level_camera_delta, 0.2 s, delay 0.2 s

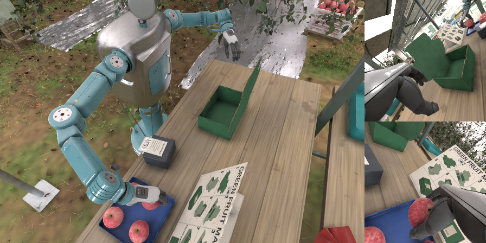R -152 714 209, 0 100 1, 100 0 1, 61, tips 15 1 125, 21 78 125, 4 76 125. L 229 606 923, 11 94 -31, -33 33 88, 59, tips 15 -10 124, 22 -84 125, 4 -84 125. Base. Camera 810, -5 78 63, 100 6 0

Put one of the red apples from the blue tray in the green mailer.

R539436549498488499485t502512500i500492499m500495499 L500500500500500500501t500500500i500500500m500500500 B500500500
